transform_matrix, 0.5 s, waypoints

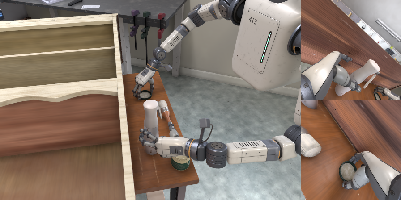R 344 -395 15, 1 0 -100, 98 21 1, 69, tips 15 5 124, 24 89 126, 6 89 125, -10 40 66, -21 40 59. L 459 14 185, -1 -97 -25, -100 0 2, 91, tips 15 7 125, 24 -97 127, 6 -101 125, -10 -40 66, -22 -39 60. Camera 686 524 772, -29 -72 -63, -92 39 -2
right matrix: -0.213 0.977 0.008 0.344 0.977 0.213 -0.003 -0.395 -0.004 0.007 -1.000 0.015; gripper: 0.069; thumb: 0.015 0.005 0.124; index: 0.024 0.089 0.126; middle: 0.006 0.089 0.125; ring: -0.010 0.040 0.066; little: -0.021 0.040 0.059
left matrix: 0.018 -1.000 -0.009 0.459 -0.248 0.005 -0.969 0.014 0.968 0.019 -0.248 0.185; gripper: 0.091; thumb: 0.015 0.007 0.125; index: 0.024 -0.097 0.127; middle: 0.006 -0.101 0.125; ring: -0.010 -0.040 0.066; little: -0.022 -0.039 0.060

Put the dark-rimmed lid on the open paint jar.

right matrix: -0.212 0.977 0.008 0.344 0.977 0.212 -0.003 -0.395 -0.004 0.007 -1.000 0.016; gripper: 0.051; thumb: 0.016 0.031 0.122; index: 0.023 0.077 0.126; middle: 0.006 0.076 0.124; ring: -0.010 0.040 0.060; little: -0.020 0.040 0.056
left matrix: 0.026 -1.000 -0.011 0.456 -0.246 0.005 -0.969 0.014 0.969 0.028 -0.245 0.185; index: 0.024 -0.101 0.126; little: -0.021 -0.039 0.060
